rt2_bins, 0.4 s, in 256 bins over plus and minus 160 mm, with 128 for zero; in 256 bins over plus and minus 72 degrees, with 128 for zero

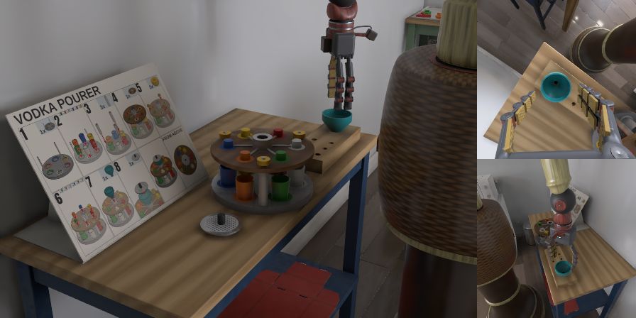R 367 -317 947, -1 0 -100, -50 87 1, 93. Camera 37 1176 1448, 35 -84 -41, -93 -38 -1

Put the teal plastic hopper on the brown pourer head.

0 127 127 125 128 128 126 74
